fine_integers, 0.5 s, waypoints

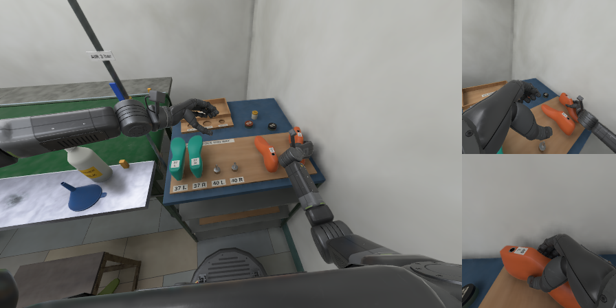R 598 -406 873, 80 -12 -58, -8 -99 11, 48, tips 16 14 125, 21 76 125, 4 78 125, -12 77 122, -27 76 109. L 487 22 1132, -5 -78 -62, -95 23 -21, 70, tips 15 -5 125, 21 -89 126, 4 -89 125, -13 -90 122, -28 -91 108. Base. Head -5 50. Camera 71 -7 1456, 64 -5 -77, -8 -100 0
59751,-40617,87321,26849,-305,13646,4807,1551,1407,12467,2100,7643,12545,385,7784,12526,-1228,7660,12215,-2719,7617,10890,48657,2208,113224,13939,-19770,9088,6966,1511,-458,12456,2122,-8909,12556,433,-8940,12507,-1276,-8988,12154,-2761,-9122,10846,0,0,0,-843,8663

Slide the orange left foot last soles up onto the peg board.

59752,-40630,88002,26850,-314,13645,3127,1768,4961,11557,2015,5823,12183,427,6718,12311,-1225,7154,12114,-2721,7318,10890,48679,2209,113208,13939,-19767,9086,6966,1515,-492,12454,2115,-8843,12549,437,-8909,12509,-1271,-9031,12150,-2752,-9070,10847,1,-8,0,-839,8663
